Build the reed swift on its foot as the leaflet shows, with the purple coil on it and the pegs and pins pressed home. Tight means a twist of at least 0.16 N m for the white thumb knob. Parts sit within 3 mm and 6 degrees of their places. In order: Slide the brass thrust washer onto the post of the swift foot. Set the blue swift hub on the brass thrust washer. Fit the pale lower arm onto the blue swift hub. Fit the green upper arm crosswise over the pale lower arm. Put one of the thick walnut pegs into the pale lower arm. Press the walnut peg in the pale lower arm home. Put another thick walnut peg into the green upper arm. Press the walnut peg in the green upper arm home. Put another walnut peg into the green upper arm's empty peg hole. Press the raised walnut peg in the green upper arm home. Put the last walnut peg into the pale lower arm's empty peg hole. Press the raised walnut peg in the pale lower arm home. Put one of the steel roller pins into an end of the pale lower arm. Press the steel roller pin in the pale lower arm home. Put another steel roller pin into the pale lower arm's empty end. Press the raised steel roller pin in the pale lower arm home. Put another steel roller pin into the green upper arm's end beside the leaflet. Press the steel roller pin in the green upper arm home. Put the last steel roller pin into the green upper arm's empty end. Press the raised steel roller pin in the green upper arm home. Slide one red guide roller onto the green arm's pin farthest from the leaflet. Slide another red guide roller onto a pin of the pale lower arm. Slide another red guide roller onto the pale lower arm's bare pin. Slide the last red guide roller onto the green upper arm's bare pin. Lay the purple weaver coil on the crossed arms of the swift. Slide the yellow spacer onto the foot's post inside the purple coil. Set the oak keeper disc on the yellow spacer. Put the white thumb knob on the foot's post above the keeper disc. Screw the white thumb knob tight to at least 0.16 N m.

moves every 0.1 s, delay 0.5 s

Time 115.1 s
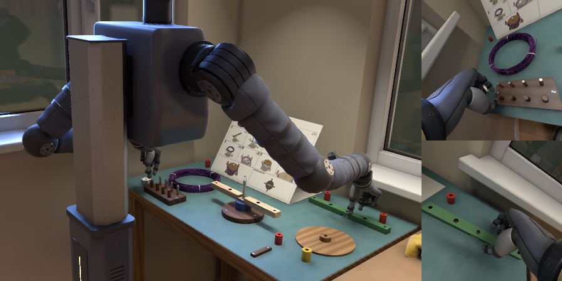C516 R626656597489598513577500564026t515518624i515575625m506544574r490540566l479539559e566596511 L455647640500600500463500407010t515471624i515436626m506456575r490460567l479461560e386597563

hold
Rt500505500i500495500
hold
Rt500505500i500495500
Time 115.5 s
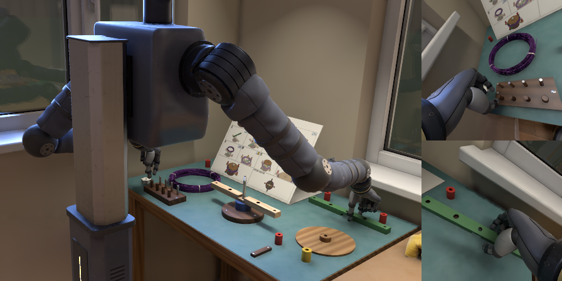C516 R626661597489599513577500564026t515518624i515575625m506544574r490540566l479539559e566596513 L455647640500600500463500407010t515471624i515436626m506456575r490460567l479461560e386597563

Rt500504500i500495500
Rt500504500i500495500
Rt500504500i500495500
Rt500505500i500495500
Rt500505500i500495500
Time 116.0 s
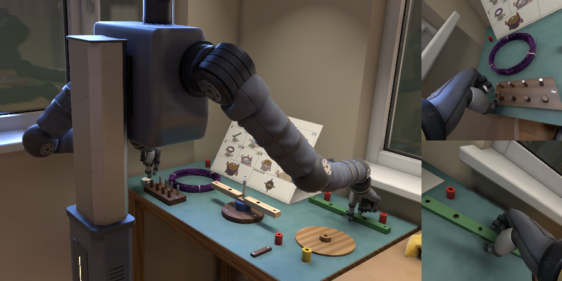C516 R626661597489599513577500564021t515522624i515571625m506544574r490540566l479539559e565596513 L455647640500600500463500407010t515471624i515436626m506456575r490460567l479461560e386597563

Rt500503499i500496499
Rt501511497i501489497m500500498r500500498l500500498
Rt502519494i503481493m500500497r500500497l501500497
Rt502522493i503480492m500500497
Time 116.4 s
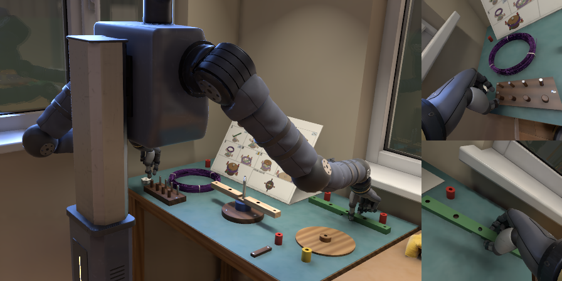C516 R626661597489599513577500564014t515526625i515566626m506544574r490540566l479539559e565596513 L455647640500600500463500407010t515471624i515436626m506456575r490460567l479461560e386597563

Rt502522493i504479492m500500497r500500497l501501497
Rm500500497r500500497
Rm500500497l500500498
Rm500500497r500500497l500500498
hold
R500496500m500500497r500501497l500501498
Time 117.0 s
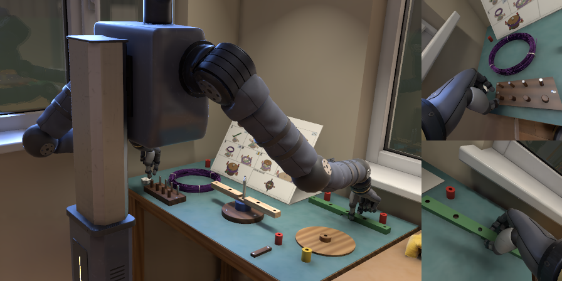C516 R626662597489599512577500564010t515528624i515563625m506544571r490540563l479539557e565596513 L455647640500600500463500407010t515471624i515436626m506456575r490460567l479461560e386597563

R500491500
R501486498500499500500t503522493m500500497l500501498
R501484495500497501500m500501498r499501499
R498483493500492501500
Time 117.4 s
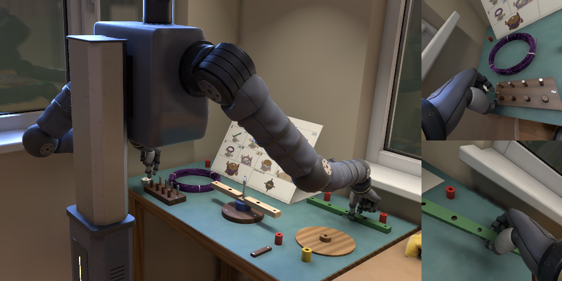C516 R626662597489599512577500564010t515528624i517563625m506544567r490540560l479539554e565596513 L455647640500600500463500407010t515471624i515436626m506456575r490460567l479461560e386597563

R492485491501487501500
R486487492500484501500t504522493i502480493r500502499l500501500
R481487495500482501500
R479486499500481502500
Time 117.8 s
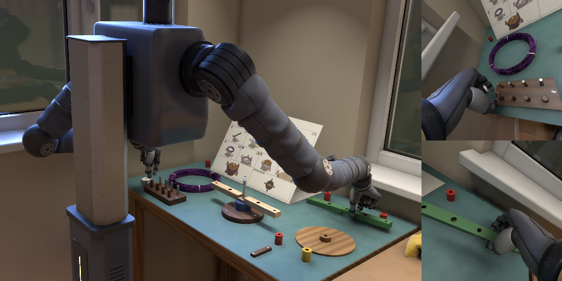C516 R626658597489599512576500565010t514528624i517563625m506544564r490541557l479541552e566596511 L455647640500600500463500407010t515471624i515436626m506456575r490460567l479461560e386597563

R478487501500482502500
R477486502500482501500
R475487502500481502500e505494495
R474487504501481502500
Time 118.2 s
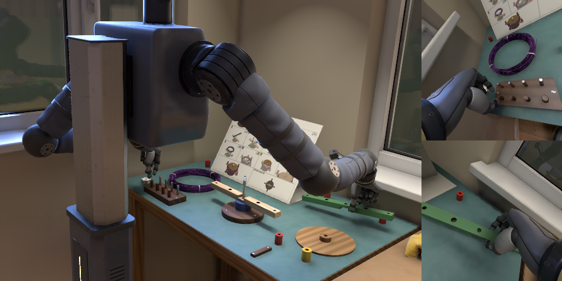C516 R623652593486598510564501577011t515528624i517563625m506545563r490542556l478541551e569595505 L455647640500600500463500407010t515471624i515436626m506456575r490460567l479461560e386597563

R474487505500482502500
R473487505500482502500
R471486506500482501500
R470486506500482501500
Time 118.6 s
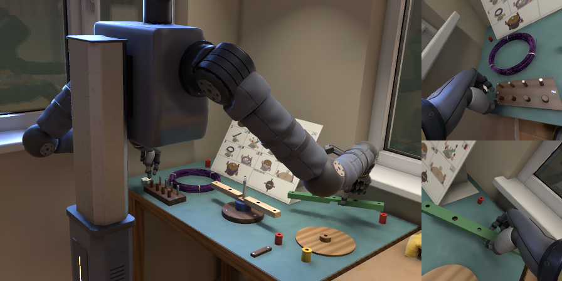C516 R613646593482598506540502592011t516529624i516564625m506545563r490543556l478542551e570594501 L455647640500600500463500407010t515471624i515436626m506456575r490460567l479461560e386597563

R468486507500482502500
R466486508500482502500
R464485509500482502500
R461484510500482501500
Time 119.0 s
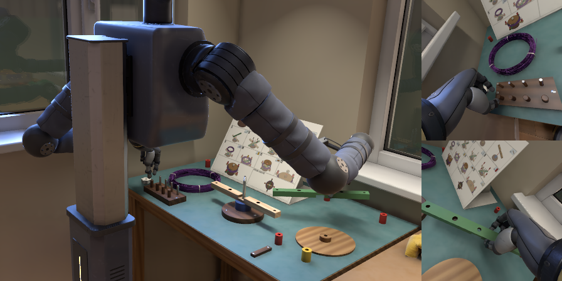C516 R603641594480598501516502599011t516529624i516564625m506545563r490543556l478542551e572592501 L455647640500600500463500407010t515471624i515436626m506456575r490460567l479461560e386597563

R459484511500482501500
R455484512500482502500
R453484512500483502500
R451486513500485501500
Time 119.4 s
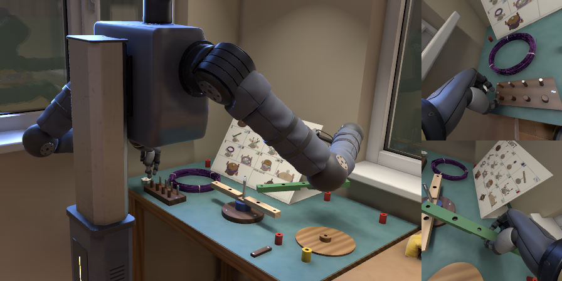C516 R587634597478598495485502599011t516529624i516564625m506545563r490543556l478542551e572591504 L455647640500600500463500407010t515471624i515436626m506456575r490460567l479461560e386597563

R452488514500487501500
R456492514500490501500
R463497512500493501500
R473502509500495501500
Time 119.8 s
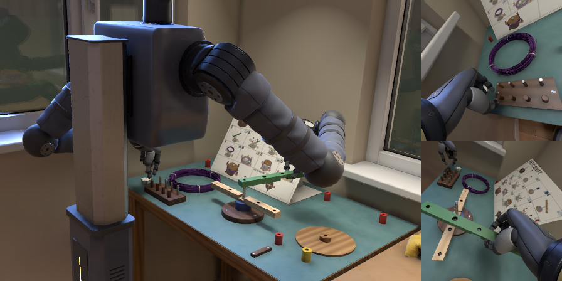C516 R568627601479597489458501591011t516529624i516564625m506545563r490543556l478542551e571591510 L455647640500600500463500407010t515471624i515436626m506456575r490460567l479461560e386597563

R484507506500497501500
R493507503
R498504501
hold
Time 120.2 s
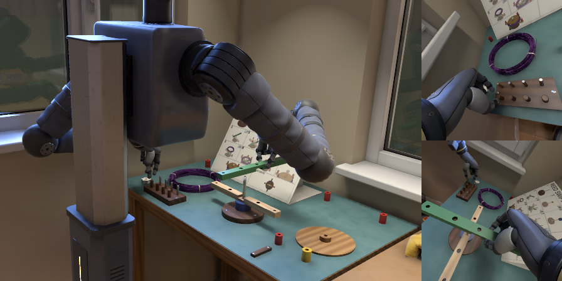C516 R550622605481597485442501581011t516529624i516564625m506545563r490543556l478542551e568592519 L455647640500600500463500407010t515471624i515436626m506456575r490460567l479461560e386597563

hold
hold
hold
hold
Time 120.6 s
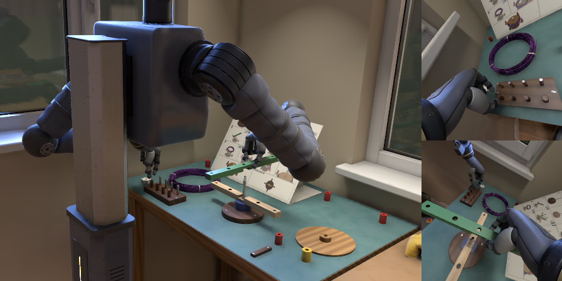C516 R539624609481597484436501577011t516529624i516564625m506545563r490543556l478542551e565593523 L455647640500600500463500407010t515471624i515436626m506456575r490460567l479461560e386597563

hold
R501499497 L499503499e498498501
R503500494 L499507499e495497504
R504502491499500500500 L499512499e493496506
R504504491 L499514499e496498504
R502506494 L500513499
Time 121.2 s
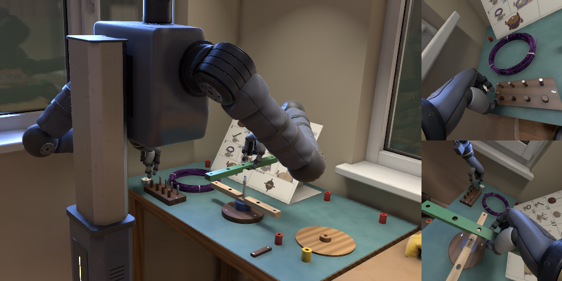C516 R539624609481597484436500577011t516529624i516564625m506545563r490543556l478542551e564593523 L455647640500600500463500407010t515471624i515436626m506456575r490460567l479461560e386597563

R501506498 L500509500500499499500
R500506500
R500505500 L500501500500500500500
R500505500
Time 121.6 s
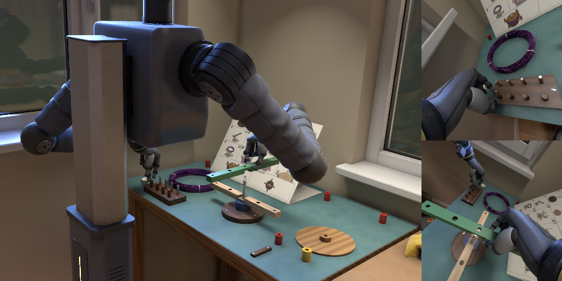C516 R540625606481597483437501577011t516529624i516564625m506545563r490543556l478542551e565594521 L455651639500600500463500407010t515471624i515436626m506456575r490460567l479461560e384596564

R500506500
R500506500
R500506500
R500506500
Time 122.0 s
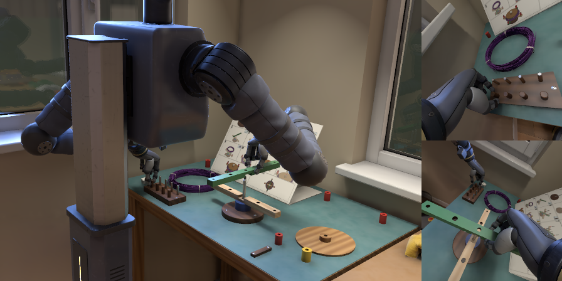C516 R541628605481597483437501577011t516529624i516564625m506545563r490543556l478542551e565594519 L455654639501600500464500407010t515471624i515436626m506456575r490460567l479461560e385596564

R500506500
R500507500
R500508500
R500512500
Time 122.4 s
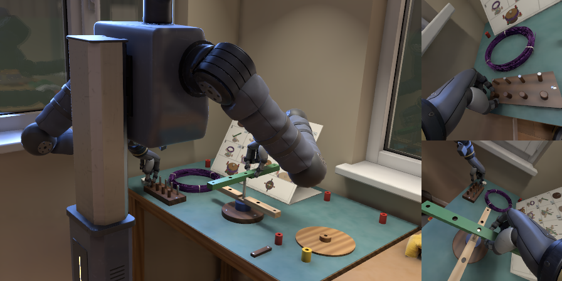C516 R541630605481597483436501577011t516529624i516564625m506545563r490543556l478542551e564595519 L455654639500600500463500407010t515471624i515436626m506456575r490460567l479461560e385596564

R500515500
R500517500
R500516500
R500512500
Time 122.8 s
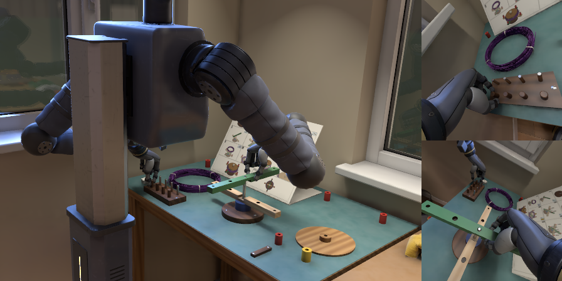C516 R541634605481597483436501577011t516529624i516564625m506545563r490543556l478542551e563596519 L455654639500600500463500407010t515471624i515436626m506456575r490460567l479461560e385596564

R500508500
R500504500
hold
hold
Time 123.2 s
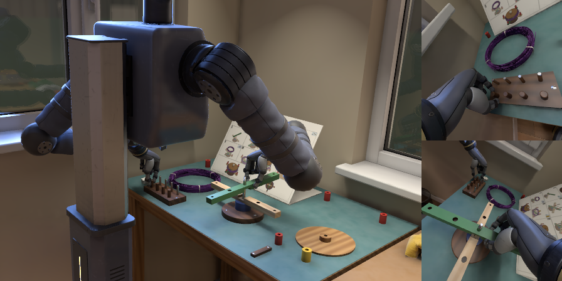C516 R541639605481597483436501577011t516529624i516564625m506545563r490543556l478542551e562597518 L455654639500600500463500407010t515471624i515436626m506456575r490460567l479461560e385596564

hold
hold
hold
hold
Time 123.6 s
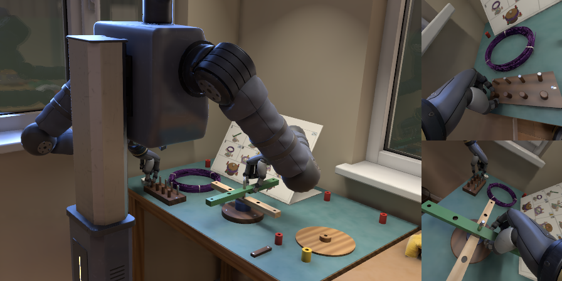C516 R541643605481597483436501577011t516529624i516564625m506545563r490543556l478542551e561598518 L455654639500600500463500407010t515471624i515436626m506456575r490460567l479461560e385596564

R500503499500499500500
R500506499
R499507500501499500500
R499506500
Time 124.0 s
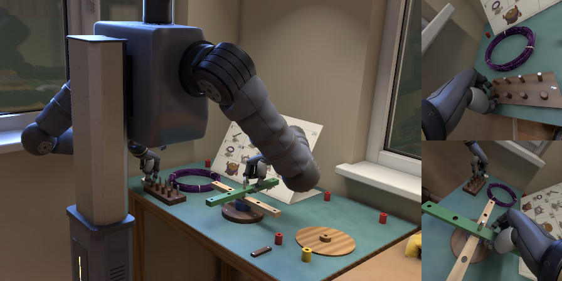C516 R541643605481597483436501577011t516529624i516564625m506545563r490543556l478542551e561598518 L455654639500600500463500407010t515471624i515436626m506456575r490460567l479461560e385596564

R500505500
R500504500
R499502501500498500500
hold
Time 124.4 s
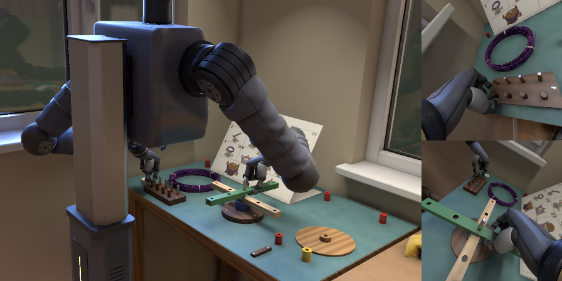C516 R541645605481597483436501577011t516529624i516564625m506545563r490543556l478542551e560599518 L455654639500600500463500407010t515471624i515436626m506456575r490460567l479461560e385596564

R500500500500501500500
R501500498500504500500
R501501498500502500500
R500502500500499500500
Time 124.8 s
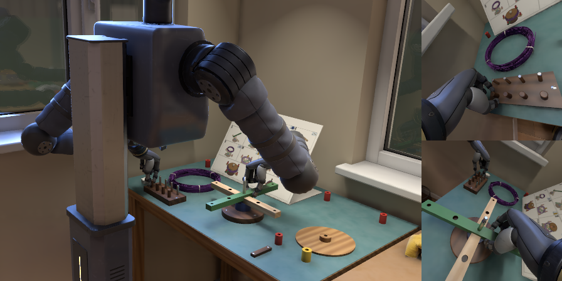C516 R541647605481597484435500576011t516529624i516564625m506545563r490543556l478542551e560599518 L455654639500600500463500407010t515471624i515436626m506456575r490460567l479461560e385596564

R500504501500498500500
R500504501
R500502500
hold
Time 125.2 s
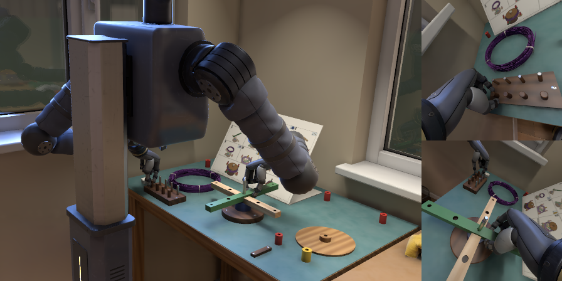C516 R541648605481597484436500577011t516529624i516564625m506545563r490543556l478542551e559599518 L455655639500600500463500407010t515471624i515436626m506456575r490460567l479461560e385596564

hold
hold
hold
hold
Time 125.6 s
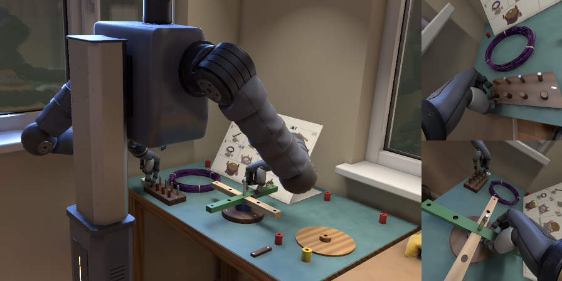C516 R541649605481597484435500576011t516529624i516564625m506545563r490543556l478542551e559599519 L455655639500600500463500407010t515471624i515436626m506456575r490460567l479461560e385596564

hold
R500500500t501511497i501489497 Lt500496501i500506500
Rt499500500i500499500
Rt500498500i500501500 Lt500495500i501507500
Rt500497500i500503500 Lt500494500i501507500
Rt500497500i500504500 Li501504500
Rt500493500i500508500m500499503r500499502l500499501 Lt500495498i501506497m500500499r500500499l500500499
Rt500493500i500508500m500499507r500500504l500500503 Lt501491496i502511495m500500497r500500497l500500497
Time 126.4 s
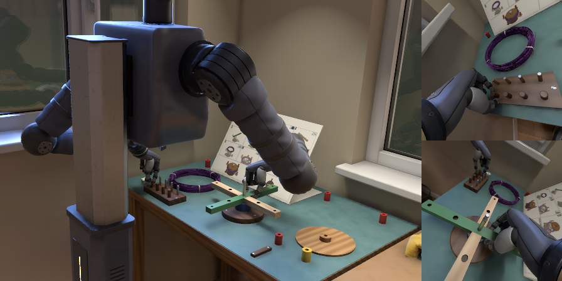C516 R541649605481597484435500576011t516529624i516564625m506545563r490543556l478542551e559600519 L455654639500600500463500407009t515470624i515437626m506456575r490460567l479461560e385596564

Rm500498507r500499504l500499504 Lt501489496i502512495
Ri499502500m500500506r500497504 Lt502488496m500500497r500500497l501500497
Rt499499500m500500504r500498504l501497504 Lm500500497r500500497l501499498
Rm500500503r500499505l501498503 Lm500500497r500500497l501499498
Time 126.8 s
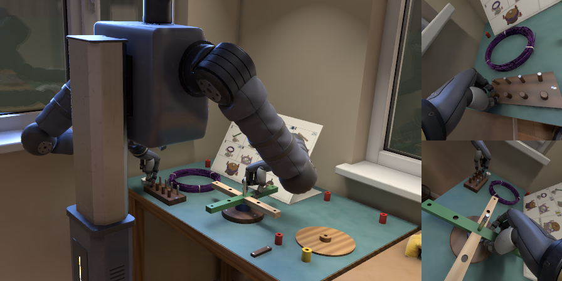C516 R541649605481597484435500576016t516525624i516567626m506545563r490543556l478542551e559600519 L455654639500600500463500407002t515466625i516442627m506456575r490460567l479461560e385596564

Rm500500502l501499503
Lm500500497r500500497l500500498
Rr500500501l500500502
Rl500500501
